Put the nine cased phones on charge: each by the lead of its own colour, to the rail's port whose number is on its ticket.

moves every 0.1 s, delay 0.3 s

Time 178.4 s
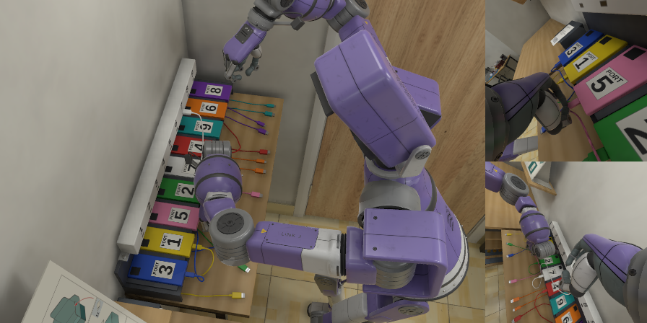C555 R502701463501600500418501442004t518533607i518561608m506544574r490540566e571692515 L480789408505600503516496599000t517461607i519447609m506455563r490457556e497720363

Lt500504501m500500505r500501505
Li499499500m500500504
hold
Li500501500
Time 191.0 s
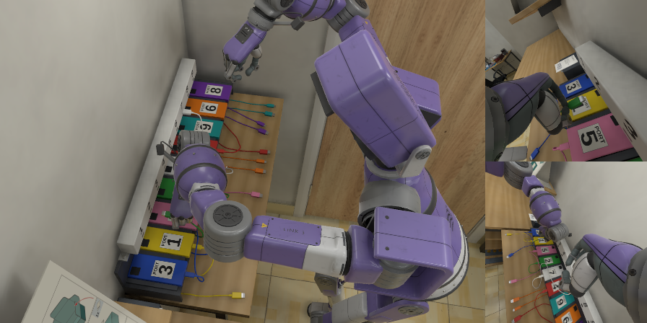C555 R502701463501600500419501442004t518533607i518561608m506544574r490540566e571692515 L460768400487599502508499600000t517462607i519448608m507455563r489457556e494703358

L492500501
hold
hold
hold
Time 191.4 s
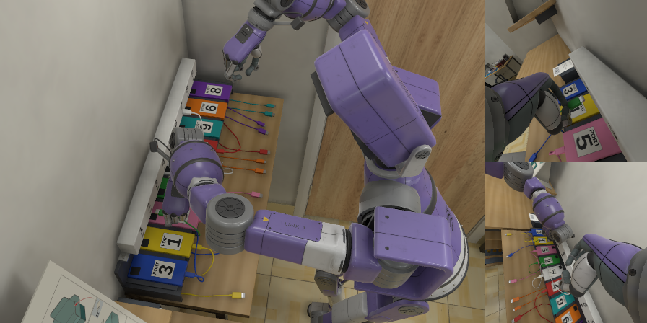C555 R502701463501600500418501442004t518533607i518561608m506544574r490540566e571692515 L454767401488599498510503599000t517462607i519448608m507455563r489457556e495703363

hold
L499501500
L497502500
L496502500
L495501501
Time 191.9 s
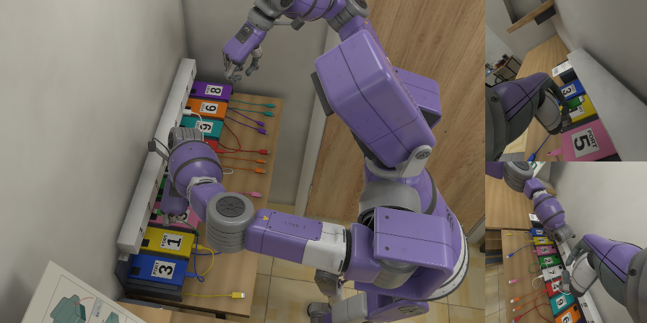C555 R502701463501600500419501442004t518533607i518561608m506544574r490540566e571692515 L454767401488599498510503599000t517462607i519448608m507455563r489457556e495703363

L496500501
L498500501
L499500501
L499500499
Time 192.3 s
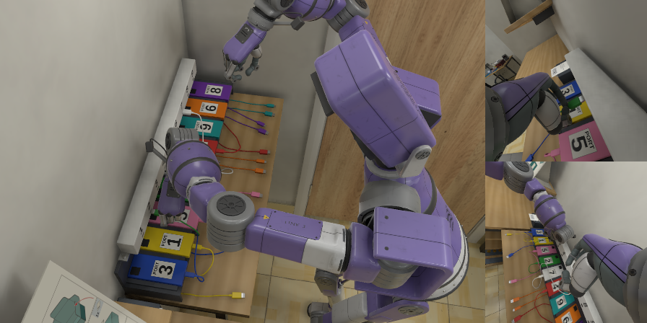C555 R502701463501600500418501442004t518533607i518561608m506544574r490540566e571692515 L452768401488599498510503599000t517462607i519448608m507455563r489457556e495704364

L499500499
L498499500
L498498501
L499496501t502492496i502508495
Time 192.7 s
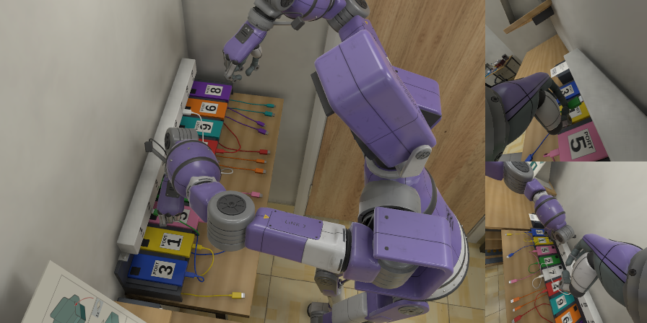C555 R502701463501600500419501442004t518533607i518561608m506544574r490540566e571692515 L452768401488599498510503599000t517462607i519448608m507455563r489457556e495704364

L499495501t502490495i502510494
L499494500t502489494i502511493
Lt502488493i501512492
L499498500t503486492i502513491
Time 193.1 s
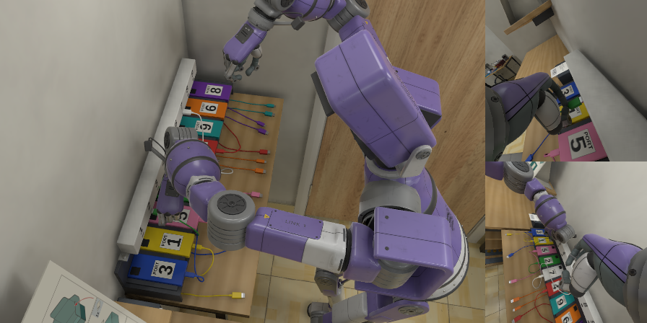C555 R502701463501600500419501442004t518533607i518561608m506544574r490540566e571692515 L452767401488599498510503599000t517462607i520448608m507455563r489457556e495703365

L499499500t503485491i503514490
hold
hold
hold
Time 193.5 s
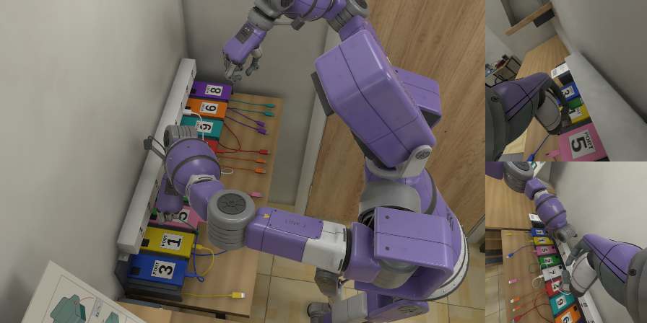C555 R502701463501600500419501442004t518533607i518561608m506544574r490540566e571692515 L452765401488599498510503599000t516462607i519448608m507455563r489457556e495703364

L498499500501499501500
hold
L496499499
L494499500500499500500
L492499501
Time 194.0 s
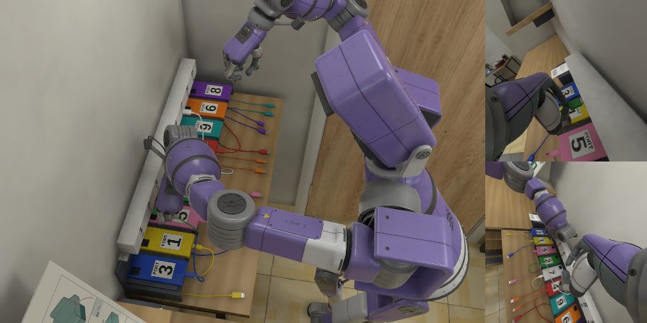C555 R502701463501600500419501442004t518533607i518561608m506544574r490540566e571692515 L452765402487599499509502600000t516461607i519448608m507455563r489457556e495703364

L492499501
L490500501
L490500501
L490500501
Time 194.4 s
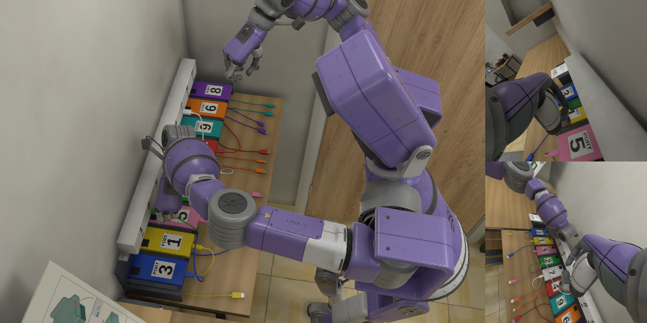C555 R502701463500600500419501442004t518533607i518561608m506544574r490540566e571692515 L451765402488599499508502600000t515461607i519448609m507455563r489457556e496703366

L488499501
L486499501e502505505
L484499501e502506505
L482499501e502505507
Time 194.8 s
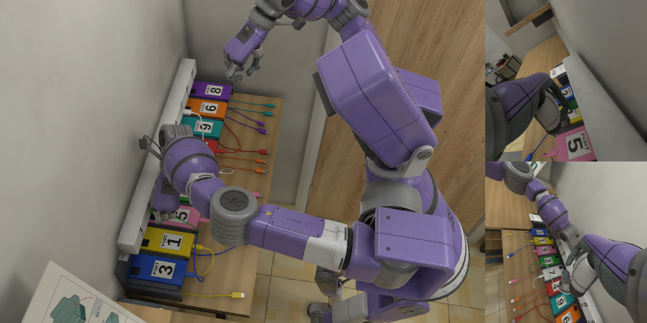C555 R503701463500600500419501442004t518533607i518561608m506544574r490540566e571692515 L449765402488599499508502600000t514461607i519447609m507455563r489457556e496704367

L496502501500500500500e500498500
L495503501
L495503501500500498500
L494502501
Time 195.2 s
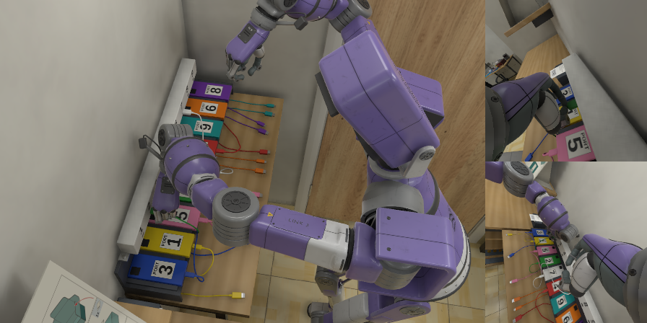C555 R503701462500600500419500442004t518533607i518561608m506544574r490540566e571692515 L449765402489599499508502600000t514460607i519446609m507455563r489457556e496706368

hold
hold
L498501501
L500501500
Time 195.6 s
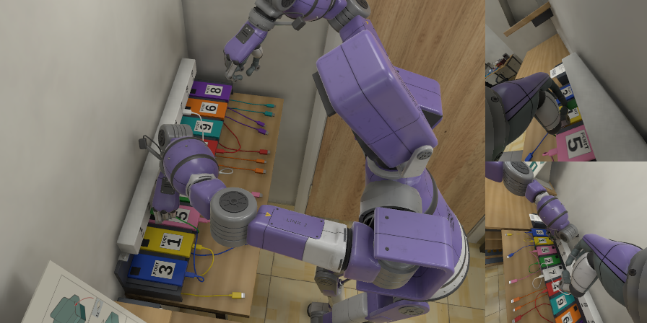C555 R502701462500600500419501442004t518533607i518561608m506544574r490540566e571692515 L450765402489599499508502600000t514460607i519446609m507455563r489457556e496705367

L501502500
hold
L500501501
hold
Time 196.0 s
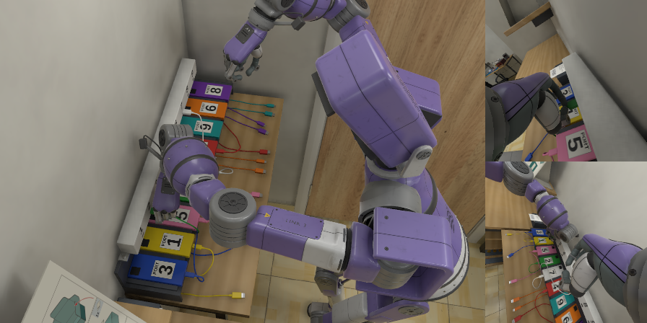C555 R502701463501600500418501442004t518533607i518561608m506544574r490540566e571692515 L450765402489599499508502600000t515460607i519447609m507455563r489457556e496705366

hold
Lt503491494i502511493m500500502r501501502
Lt503500498i501500497m500501507r501501505
Lt502506500i499493499r501502509
Lt502507500i499492499m499500506r500502508
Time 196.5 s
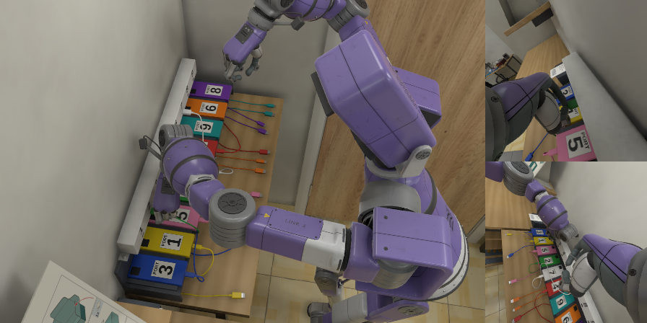C555 R502701463501600500418501442004t518533607i518561608m506544574r490540566e571692515 L450766402489599499508502600000t515460607i519447609m507455563r489457556e496705366

Lt501507501i498492500m499500506
hold
Lt500501500i499499500m500500502
Li500501500m500500501
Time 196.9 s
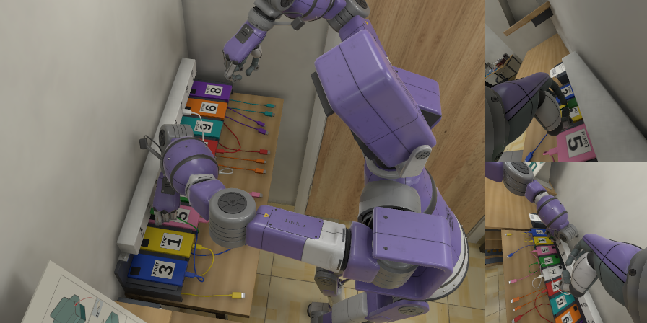C555 R502701463501600500418501442004t518533607i518561608m506544574r490540566e571692515 L450766403489599499509502600004t518467606i518439607m506456571r490460565e496705367

Lt500499500
L500499500
L501497500
L503494499500501500500
L506492497500505500500
L508492495500509500500
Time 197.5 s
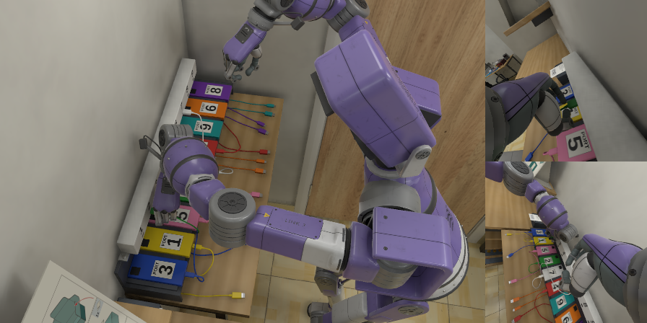C555 R502701463501600500419501442004t518533607i518561608m506544574r490540566e571692515 L450765402489599499509502600005t518467606i518438607m506457574r490460566e496704366

L510496491500518500500
L513502486501528500500
L515507481501536499500
L516509479501541499500
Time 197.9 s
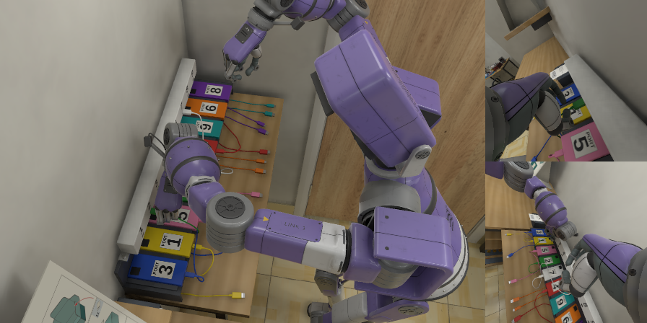C555 R502701463501600500419501442004t518533607i518561608m506544574r490540566e571692515 L452763401489599500516502599005t518467606i518438607m506457574r490460566e495702362

L518510479501543499500
L519509480501543499500e510493439
L518506480501544499500e515492440
L517503480501543498500e521494441
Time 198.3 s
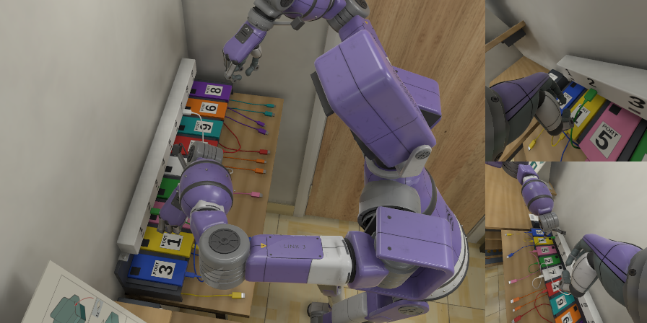C555 R502701463501600500419501442004t518533607i518561608m506544574r490540566e571692515 L458765394490599506562501579005t518467606i518438607m506457574r490460566e493699340

L518501479501544498500e527496440
L517500480501543498500e531496445
L517502480501543498500e533498452
L516501480501543498500
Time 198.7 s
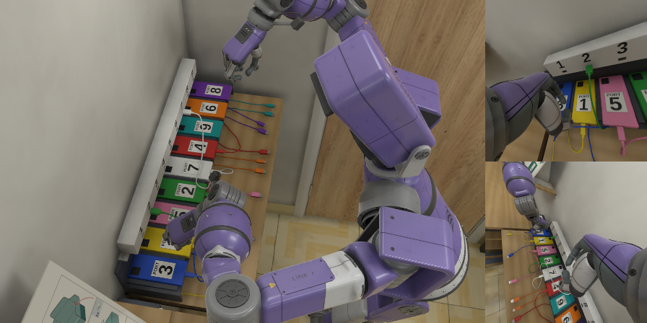C555 R502701463501600500419501442004t518533607i518561608m506544574r490540566e571692515 L466768385498599511597499525005t518467606i518438607m506457574r490460566e499697314

L515507481500540498500
L513511483500536499500e517493484
L512514485500533499500
L511517486500532499500
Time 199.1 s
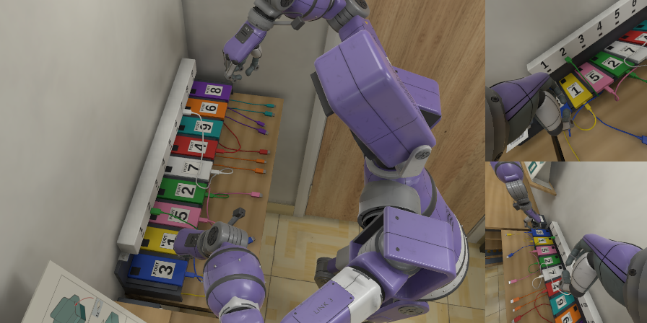C555 R502701463501600500419501442004t518533607i518561608m506544574r490540566e571692515 L474768377508599510592497461005t518467606i518438607m506457574r490460566e513695293

L510520487500530499500e503513496
L511524486500531499500e503528495
L513528485500533499500e502531496
L514530486500533500500
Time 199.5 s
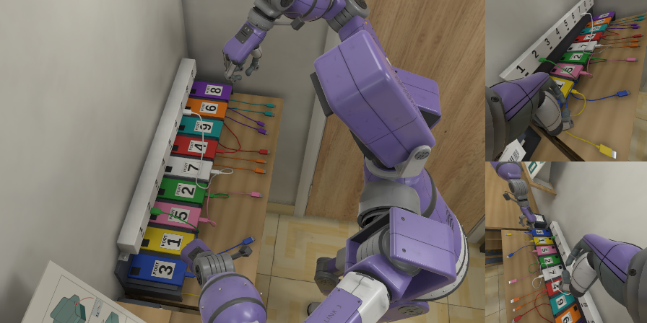C555 R502701463501600500418501442004t518533607i518561608m506544574r490540566e571692515 L480774370513599505562496421005t518467606i518438607m506457574r490460566e518693288

L512530489500529500500
L508527492500522500500
L505522494499513500500
L502515497499506500500
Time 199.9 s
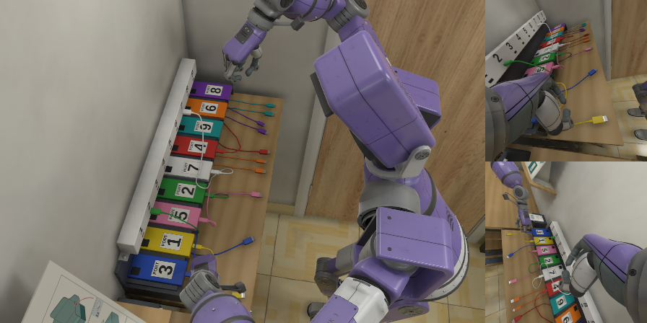C555 R502701463501600500418501442004t518533607i518561608m506544574r490540566e571692515 L485786363515599498519495402005t518467606i518438607m506457574r490460566e518705286

L501508499
L500504500
hold
hold
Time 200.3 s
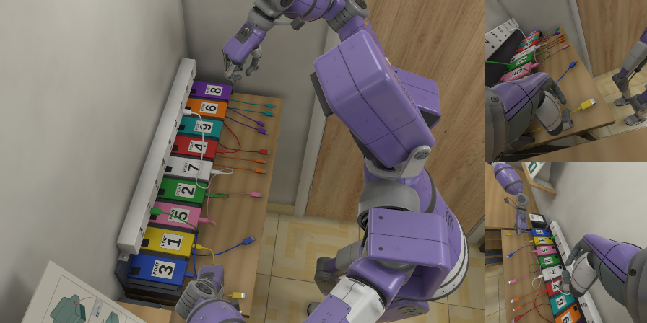C555 R502701463501600500418501442004t518533607i518561608m506544574r490540566e571692515 L487796360514599494497494400005t518467606i518438607m506457574r490460566e516711289

hold
L502501500
L504502500
L507504500
L509506500501499501500
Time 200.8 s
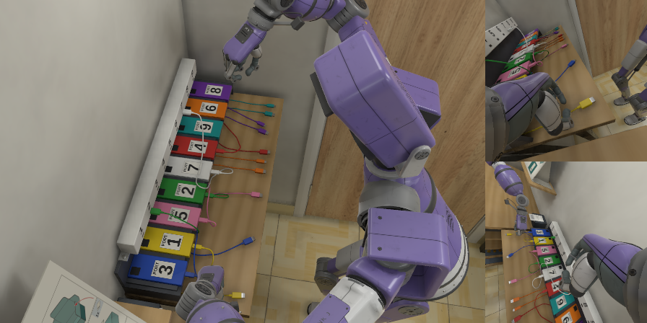C555 R502701463501600500419501442004t518533607i518561608m506544574r490540566e571692515 L487796360514599494497494400005t518467606i518438607m506457574r490460566e516711289

L510508500
L509509500
L506510500
L503510500e498501502
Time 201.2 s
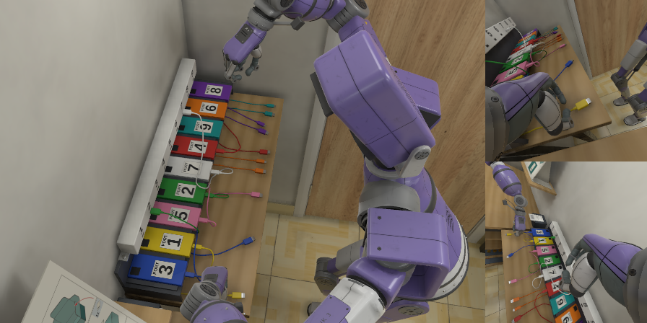C555 R502701463501600500419501442004t518533607i518561608m506544574r490540566e571692515 L490798360514599494498495400005t518467606i518438607m506457574r490460566e517711288

L501507500
L499504500
hold
hold
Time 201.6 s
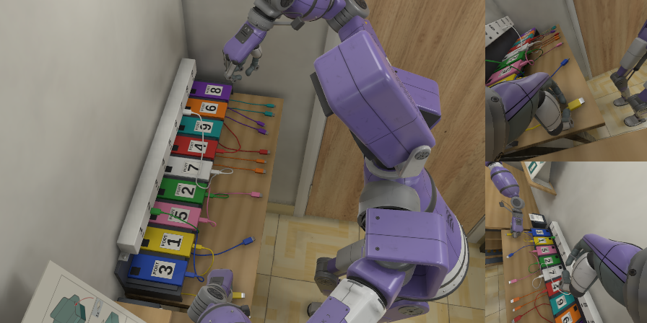C555 R502701463501600500418501442004t518533607i518561608m506544574r490540566e571692515 L493802360514599495498495400005t518467606i518438607m506457574r490460566e517713289

hold
Lt500496500i501504501
hold
Li501505500
Li500505500
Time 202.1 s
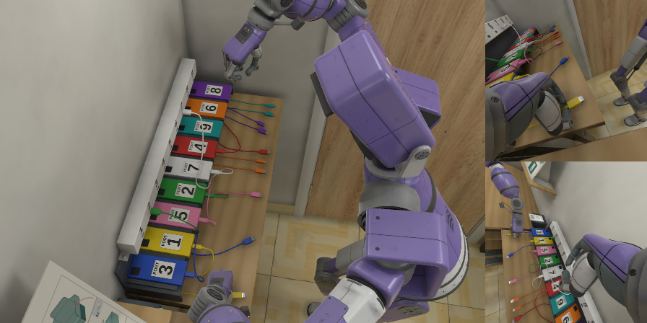C555 R502701463501600500419501442004t518533607i518561608m506544574r490540566e571692515 L493803360514599495498495400004t518467606i518438607m506457574r490460566e517713289

Lt500499500i500505500
L500501499t500499500i500505500
Lt500498500
Lt500500499i500502499
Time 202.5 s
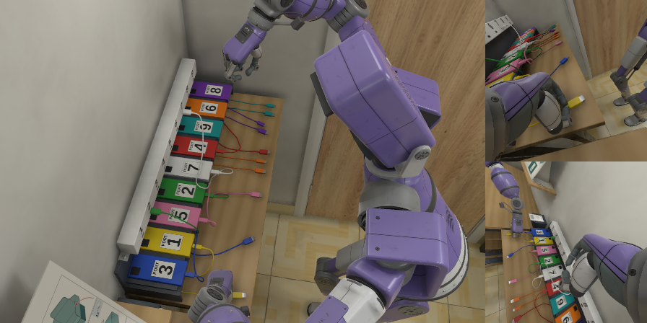C555 R502701463501600500419501442004t518533607i518561608m506544574r490540566e571692515 L493803360514599495498495400000t518463607i519444608m506457574r490460566e517713289

L501502500t500496497i501505497m500500498r500500499
Lt501494496i502507496m500500497r500500497
Lm500500497
Lt500497499i500504499m500500497r500500497
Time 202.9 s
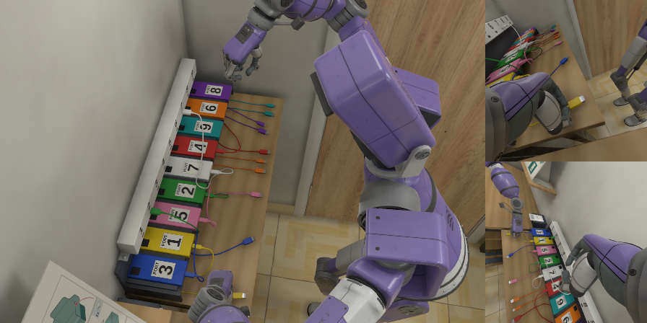C555 R502701463501600500419501442004t518533607i518561608m506544574r490540566e571692515 L493803360513599495498495400000t518463606i519447608m506457574r490460566e517713289

Lt500496498i499504498m500500497r500500497
Lt500495498m500500497
Lt501496498m500500497r500499497
L500502499
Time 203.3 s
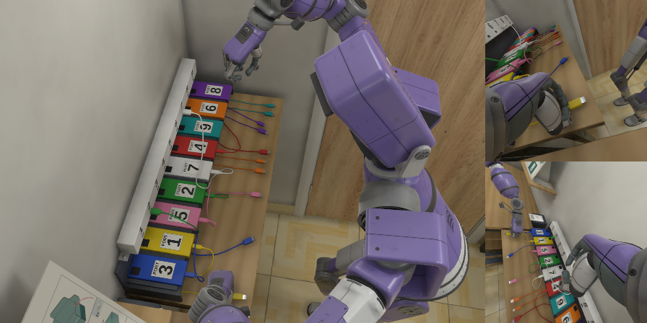C555 R502701463501600500419501442004t518533607i518561608m506544574r490540566e571692515 L493803360514599495498495400000t517463606i519448607m506457570r490460562e517713289

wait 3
Lt501495498i501505498m500499499
hold
Lt501493497i501506497m500499498r500499499
hold
Lm500500498r500499498
hold
L500500500t501491496i502508496
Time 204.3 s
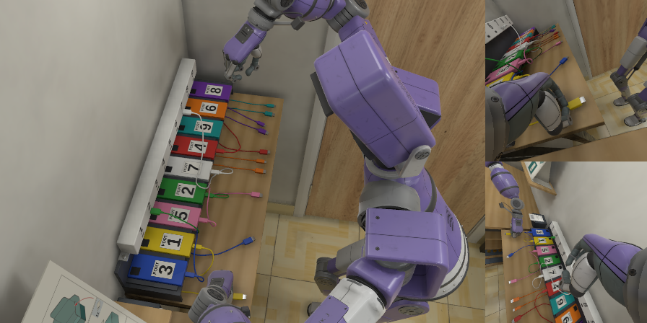C555 R502701463501600500419501442004t518533607i518561608m506544574r490540566e571692515 L493803360514599495498495400000t517463606i519448607m506455565r490458558e517713289

Lt501490495i502508495
L500497499i502509495m500500501
L500493499t501489494i502510494r500500501
L499486501500498500500t501488494
L497480502500495500500t502488493i503511493r499500500
L494474503500489500500t501492496i501508496m500500498r500499499
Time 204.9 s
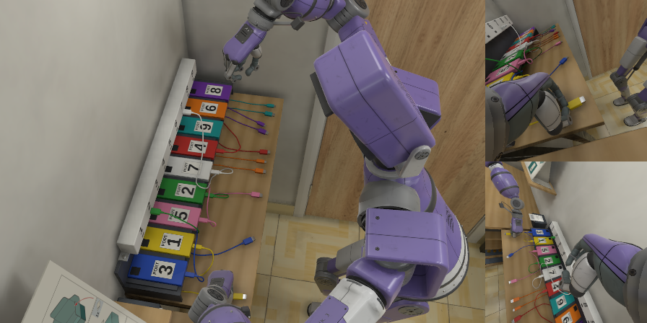C555 R502701463501600500419501442004t518533607i518561608m506544574r490540566e571692515 L493803360514599495498495400000t517462606i519448607m506455564r490458557e517713288

L490468505500482500500t501493496i501507496r500499498
L487464506500476500500e509479491
L484462507501472500500t501491495i501508495e508478493
L483461509501470500500t501490494i502509494m500499500e507481495
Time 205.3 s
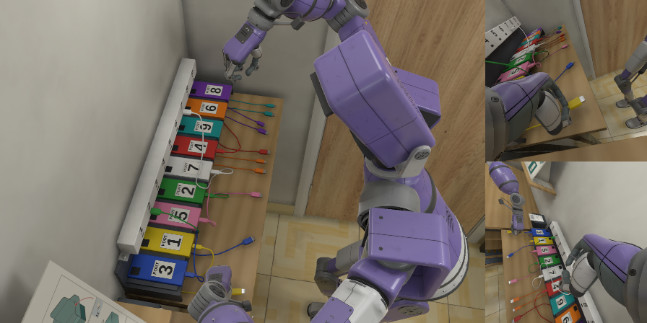C555 R502701463501600500419501442004t518533607i518561608m506544574r490540566e571692515 L492795361514599496506495400000t517462606i519448608m506456564r489457557e519709286

L484462508500469500500t501488494i502510493
L484464509500467500500t502487493i502512492
L487471508501467500500t502486492i502513491
L490479508501467500500t503485491i503514490
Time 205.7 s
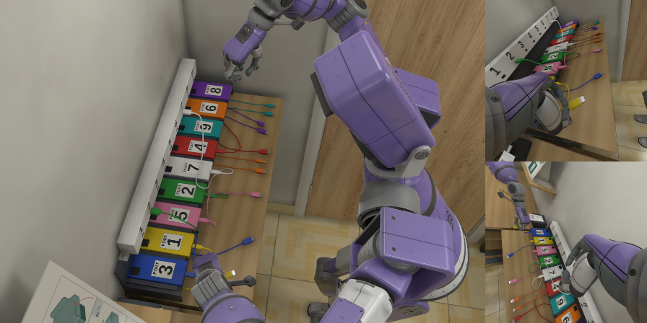C555 R502701463501600500419501442004t518533607i518561608m506544574r490540566e571692515 L485778364514599502544496410000t517462606i520448608m506455563r490457556e523700283

L493488507500467500500t502485491
L494495507500467500500
L495498507501467501500e482499515
L494500507501468501500e478498520
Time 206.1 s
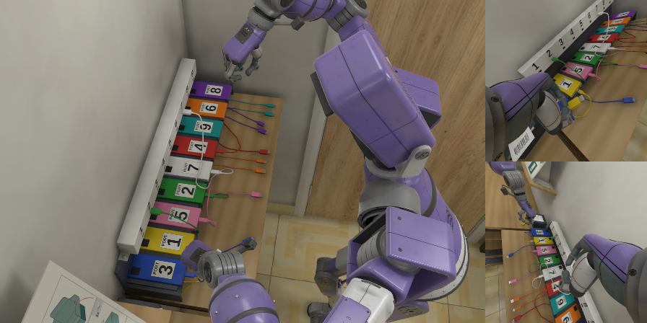C555 R502701463501600500419501442004t518533607i518561608m506544574r490540566e571692515 L479765368510599509584496446000t517462606i519448608m506455563r490457556e522697284

L493500507500468500500e474498527
L492500508500468500500e473499530
L490500509500467501500e473499533
L489501508500467500500e474501538
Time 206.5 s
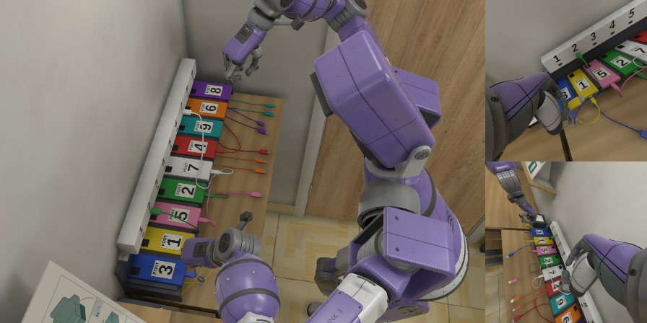C555 R502701463501600500419501442004t518533607i518561608m506544574r490540566e571692515 L477764371505599513599497486000t517462606i519448608m506455563r490457556e516697289

L489501508500468500500e477502538
L489503508500468500500e479504538
L489502509500468501500e482505538
L489503509499469500500e485507537
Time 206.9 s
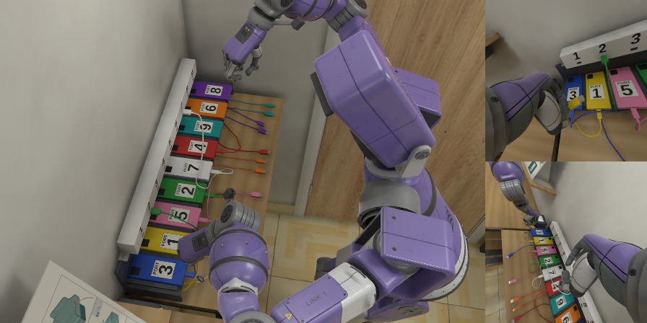C555 R502701463500600500418501442004t518533607i518561608m506544574r490540566e571692515 L473764374498599514594497533000t517462606i519448608m506455563r490457556e505696303

L489502509499469500500e488508535
L489503508500469500500e490509533
L487504508500470501500e492507532
L485504507499474501500e494499531
